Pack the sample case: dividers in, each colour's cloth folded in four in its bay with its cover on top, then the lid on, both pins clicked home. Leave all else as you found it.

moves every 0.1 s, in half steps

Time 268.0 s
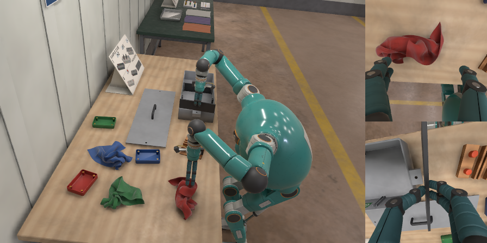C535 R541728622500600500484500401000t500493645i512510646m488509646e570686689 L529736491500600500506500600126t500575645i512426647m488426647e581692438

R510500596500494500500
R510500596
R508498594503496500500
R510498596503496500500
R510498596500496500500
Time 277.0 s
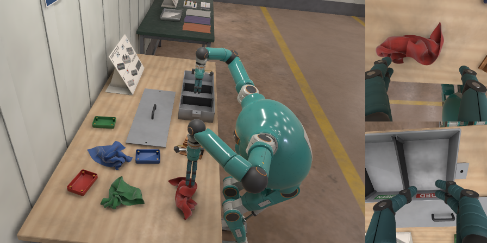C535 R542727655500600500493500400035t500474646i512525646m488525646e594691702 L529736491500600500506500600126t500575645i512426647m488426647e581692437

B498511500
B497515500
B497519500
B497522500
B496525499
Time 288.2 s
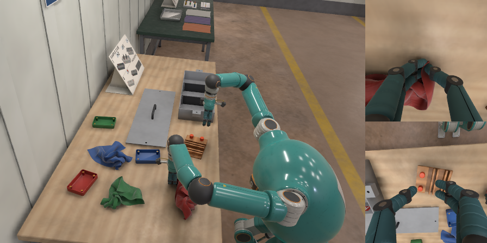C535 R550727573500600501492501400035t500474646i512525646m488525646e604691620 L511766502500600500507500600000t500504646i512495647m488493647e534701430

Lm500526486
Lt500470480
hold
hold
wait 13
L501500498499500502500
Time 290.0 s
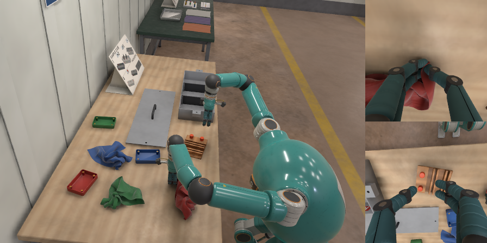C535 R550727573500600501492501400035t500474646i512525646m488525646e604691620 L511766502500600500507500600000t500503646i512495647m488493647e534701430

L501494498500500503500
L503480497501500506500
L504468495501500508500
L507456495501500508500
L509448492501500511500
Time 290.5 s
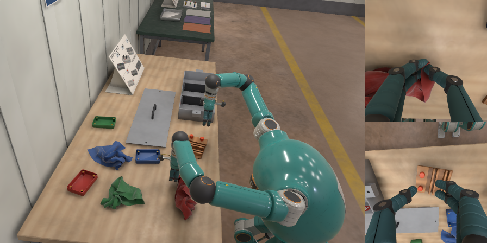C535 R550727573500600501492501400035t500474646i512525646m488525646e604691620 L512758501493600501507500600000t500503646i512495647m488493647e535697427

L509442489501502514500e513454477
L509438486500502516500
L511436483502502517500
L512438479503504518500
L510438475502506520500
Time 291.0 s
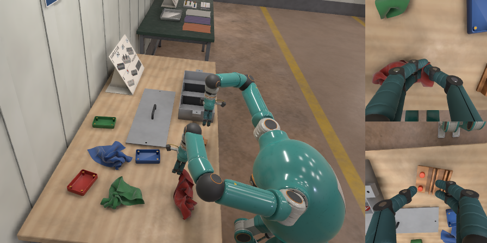C535 R550727573500600500492500400035t500474646i512525646m488525646e604691620 L515740496477597503510499599000t500503646i512496646m488493648e539685420

L510440472502506520500
L511442470504508521500
L511442468502508523500
L511442468502508523500
L511444468504508521500i500522488
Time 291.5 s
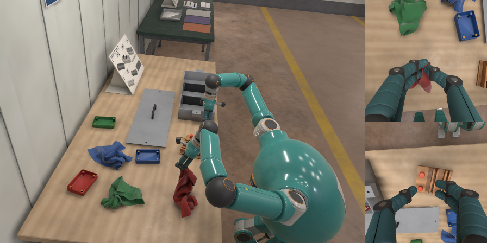C535 R550727573500600500492500400035t500474646i512525646m488525646e604691620 L517724488457590509518499598000t500503646i512496646m488493648e545677408

L510442469504510521500e531474453
L507442472504510521500e531476456
L503440477505510522500e528482459
L501438480507510523500
L500438484505512522500
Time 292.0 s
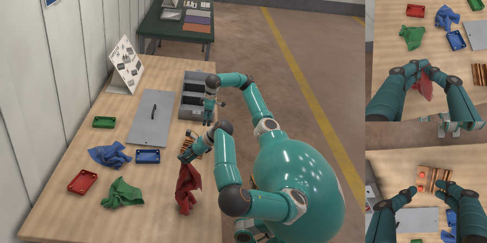C535 R550727573500600500492500400035t500474646i512525646m488525646e604691620 L518707481441578518528499596000t500503646i512497646m488493648e553671396

L497436487506512521500
L494436492508512522500
L492436494508514522500
L492436494509514520500
L491436495509512520500e521496474
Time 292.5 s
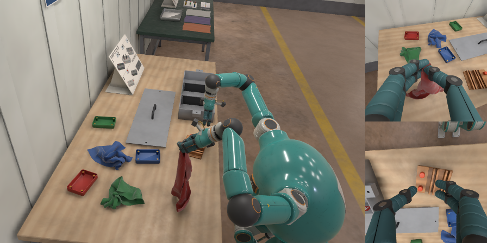C535 R550727573500600501492500400035t500474646i512525646m488525646e604691620 L516689479430564532540498592000t500502646i512498645m488493648e559671388

L491440495508512519500e522496476
L494446495506510518500
L494454495506508515500
L494464498506508512500
L496478499504506508500
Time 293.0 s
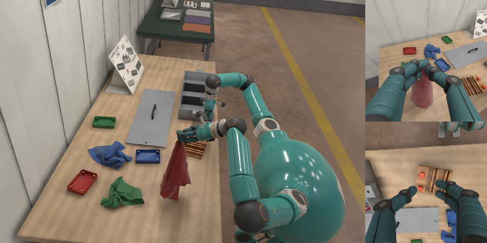C535 R550727573500600501492501400035t500474646i512525646m488525646e604691620 L514676478425551542548500588000t500502646i512498645m488493648e563671383

L498488499501502506500
L500494500
L500498500502500501500
hold
hold
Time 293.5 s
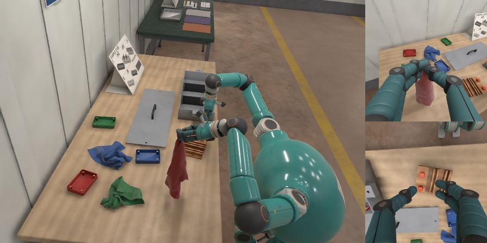C535 R550727573500600501492501400035t500474646i512525646m488525646e604691620 L514675478424550542549500587000t500502646i512498645m488493648e563671382

hold
hold
hold
hold
hold
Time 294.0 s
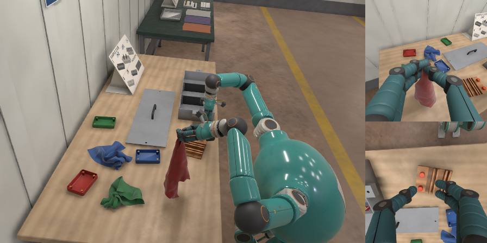C535 R550727573500600501492501400035t500474646i512525646m488525646e604691620 L514675478424550542549500587000t500502646i512498645m488493648e563671382

hold
hold
hold
hold
hold
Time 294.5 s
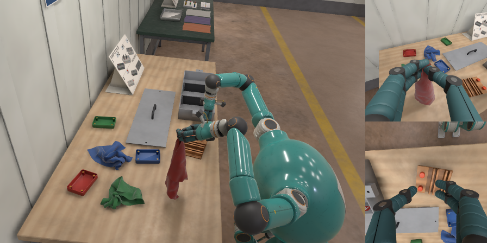C535 R550727573500600501492501400035t500474646i512525646m488525646e604691620 L514675478424550542549500587000t500502646i512498645m488493648e563671382

hold
hold
hold
hold
hold
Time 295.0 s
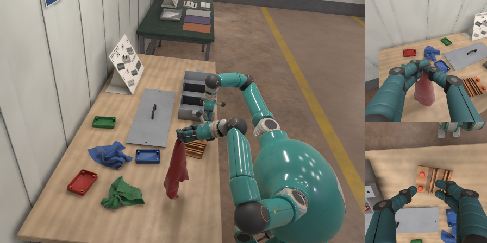C535 R550727573500600501492501400035t500474646i512525646m488525646e604691620 L514675478424550542549500587000t500502646i512498645m488493648e563671382

hold
hold
hold
hold
hold
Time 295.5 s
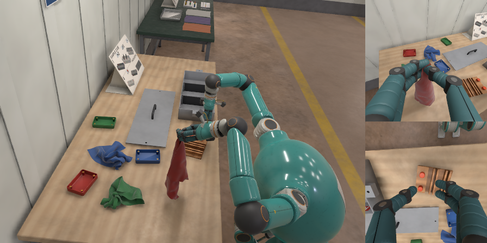C535 R550727573500600501492501400035t500474646i512525646m488525646e604691620 L514675478424550542549500587000t500502646i512498645m488493648e563671382

hold
hold
hold
hold
hold
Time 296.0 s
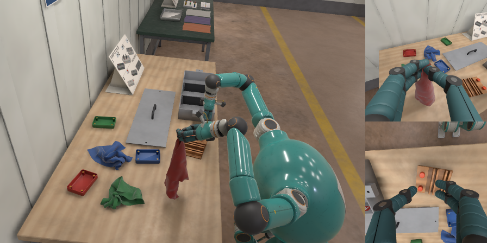C535 R550727573500600501492501400035t500474646i512525646m488525646e604691620 L514675478424550542549500587000t500502646i512498645m488493648e563671382

hold
hold
hold
hold
hold
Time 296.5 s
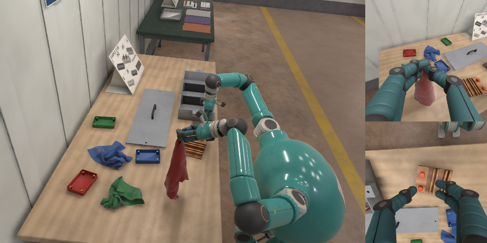C535 R550727573500600501492501400035t500474646i512525646m488525646e604691620 L514675478424550542549500587000t500502646i512498645m488493648e563671382

hold
hold
hold
hold
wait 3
R497500497499496502500t500494500i500506500m500506500
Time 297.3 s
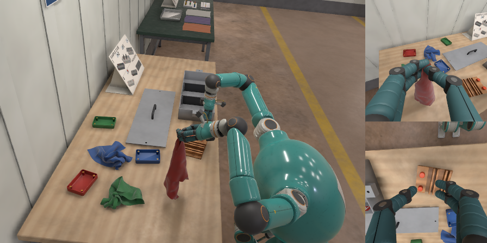C535 R550727573500600501492501400035t500474646i512525646m488525646e604691620 L514675478424550542549500587000t500502646i512498645m488493648e563671382

R495500493496490505500t500487500i500513500m500513500
R490498490494482508500
R485496483490474512500
R484498482489470514500i500503500m500503500
R484498482489470514500
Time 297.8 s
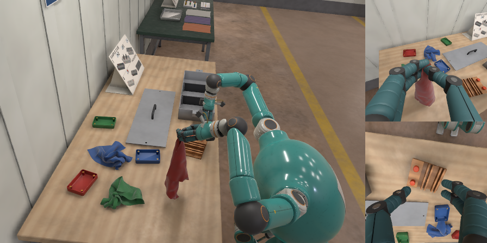C535 R547726569492599493511494401059t500461646i512538646m488538646e606691620 L514675478424550542549500587000t500502646i512498645m488493648e563671382

R484498482489470514500
R484498482489470514500
R482498480489470514500
R482496480489470514500
R482496480489470514500
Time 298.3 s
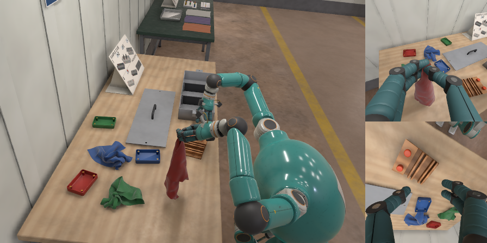C535 R542726564483596479540487409060t500461646i512538646m488538646e608692621 L514675478424550542549500587000t500502646i512498645m488493648e563671382

R482498480489470514500
R482500480487470516500
R481500479487472516500
R482500478486472514500
R482502475483472515500
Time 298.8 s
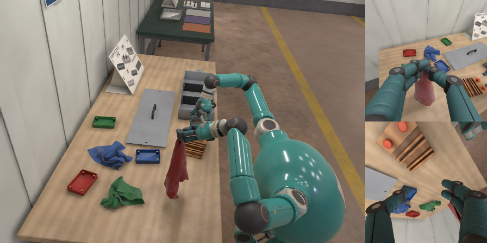C535 R537725557479590462566485426060t500461646i512538646m488538646e608692621 L514675478424550542549500587000t500502646i512498645m488493648e563671382

R482502475483474515500
R483504473483476515500
R481504472482476516500
R480504471480476518500
R482506468479476516500
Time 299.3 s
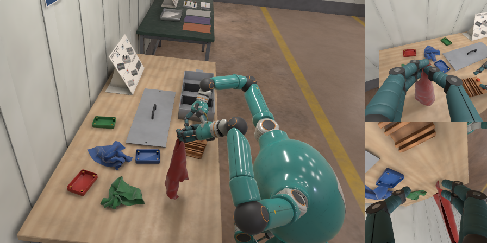C535 R532726549477579443583485447060t500461646i512538646m488538646e608694621 L514675478424550542549500587000t500502646i512498645m488493648e563671382

R484508466477476515500
R481508466477476515500
R479508465477478515500
R481510464476480514500
R482510462475480515500
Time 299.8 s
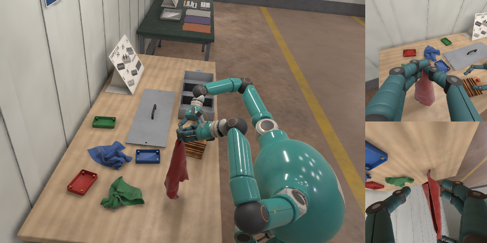C535 R527728539482561423595489469060t500461646i512538646m488538646e602697621 L514675478424550542549500587000t500502646i512498645m488493648e563671382

R482510462475482515500e471512494
R482510462475482515500e467516493
R481510464475480515500e463532495
R481512466476482514500e457546493
R486508473483486512500e467538493
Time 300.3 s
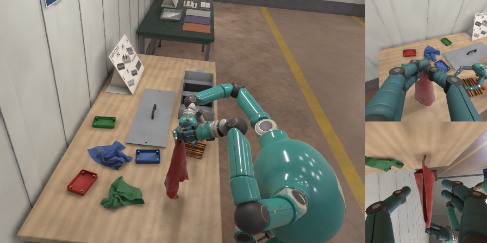C535 R522731529491539408599497489060t500461646i512538646m488538646e592704619 L514675478424550542549500587000t500502646i512498645m488493648e563671382

R493504484489492507500e478528495
R498502493495496503500e491514498
hold
R500500500
hold
hold
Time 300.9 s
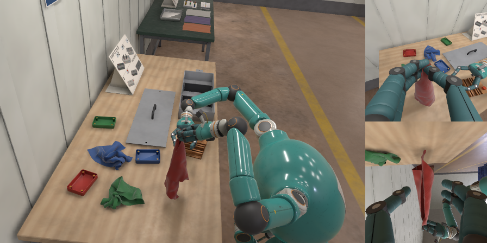C535 R521731526493534406600500493060t500461646i512538646m488538646e589708619 L514675478424550542549500587000t500502646i512498645m488493648e563671382

R496496489t500504500i500496500m500496500
R492492478503500500500t500505500i500495500m500495500
R483486461t500505500i500495500m500495500e464516487 L500500500
R476482444503500500500t500505500i500495500m500495500e452528477
R474480437506500499500t500505500i500495500m500495500e444526470
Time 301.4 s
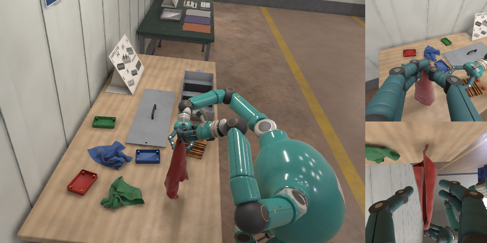C535 R517728516494536407600500493048t500467646i512532647m488532647e582711615 L514674478424550542549500587000t500502646i512498645m488493648e563671382

R472476436506500499500t500501500i500499500m500499500e439524464
R472478436506500499500t500507498i500495499m500495499e442516461 Le500502500
R474478437506502499500t500502500i500498500m500498500
R474474437504502501500t500506499i500495499m500495499
R474482440504500501500t500499500i500501500m500501500
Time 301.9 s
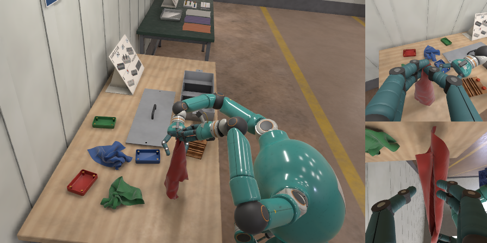C535 R509721498494541409600500493037t500473645i512527646m488527646e567714604 L514675478424550542549500587000t500502646i512498645m488493648e563671382

R480484455503500500500t500499500i500500501m500500501
R490490474t500498501i500501501m500501501
R496494489
hold
hold
R500500500502500501500
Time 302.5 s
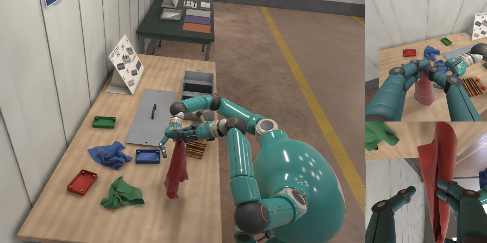C535 R507720493494542409600500493040t500471646i512528647m488528647e561712598 L514675478424550542549500587000t500502646i512498645m488493648e563671382

hold
hold
R501500496
R501500493
R501500486
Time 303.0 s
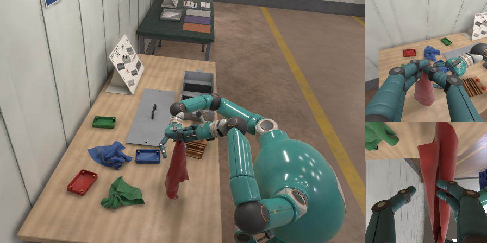C535 R507720493494543410600500493040t500471646i512528647m488528647e561712598 L514675478424550542549500587000t500502646i512498645m488493648e563671382

R500500477e494494492
R500502474e490490487
R500502477
R499502479
R498506477
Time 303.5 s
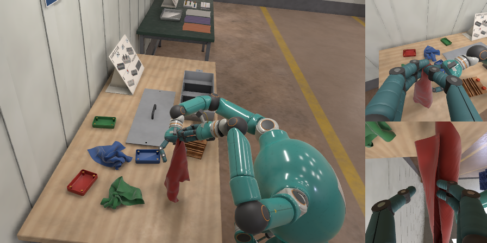C535 R507720486494543410600500493040t500471646i512528647m488528647e558711594 L514675478424550542549500587000t500502646i512498645m488493648e563670382

R498504477
R499508479
R500514484
R501520493
R503524500
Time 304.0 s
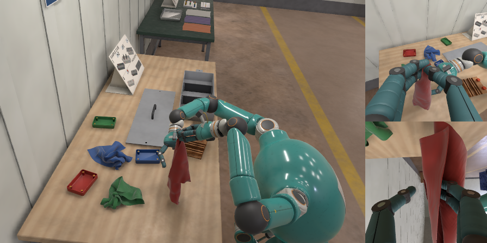C535 R507723482494542410600500493040t500471646i512528647m488528647e556713592 L514675478424550542549500587000t500502646i512498645m488493648e563670382

R503522503
R502522504
R500522503
R500516503e503502505
R502510501
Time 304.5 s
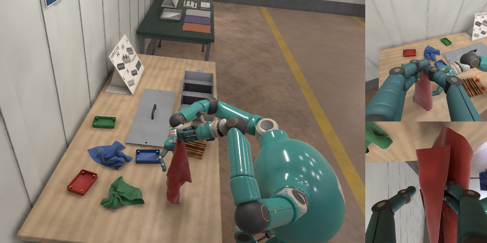C535 R507729482494542410600500493040t500471646i512528647m488528647e557715593 L514675478424550542549500587000t500502646i512498645m488493648e563671382

hold
hold
hold
hold
hold
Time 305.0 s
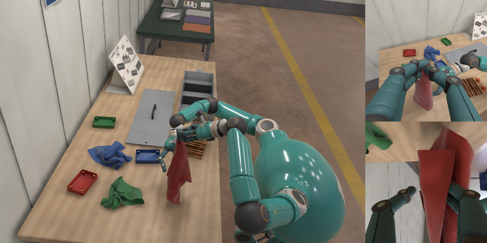C535 R507730482494542410600500493040t500471646i512528647m488528647e557715593 L514675478424550542549500587000t500502646i512498645m488493648e563671382

hold
hold
hold
R500502500
hold
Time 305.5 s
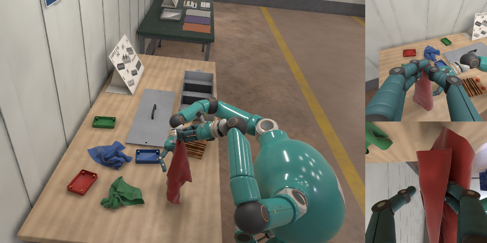C535 R507730483494543410600500493040t500471646i512528647m488528647e557715593 L514675478424550542549500587000t500502646i512498645m488493648e563671382

R500500500
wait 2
R500504500
R500508503
R502516507
R502524510
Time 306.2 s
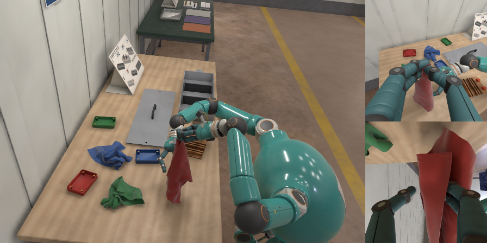C535 R508732483494543410600500493040t500471646i512528647m488528647e558717594 L514675478424550542549500587000t500502646i512498645m488493648e563671382

R501528508
R502526507
R502526507
R502526510
R502520507
